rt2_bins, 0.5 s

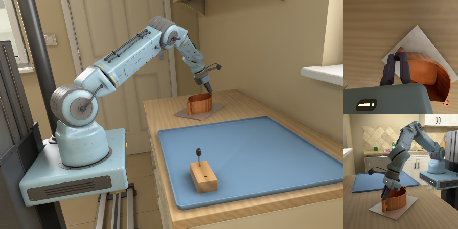R 626 452 86, 42 6 -91, 16 -99 0, 12. Base. Camera 239 -766 406, 14 94 -33, 98 -17 -9

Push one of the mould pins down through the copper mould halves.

0 128 128 128 128 128 126 159 128 128 128
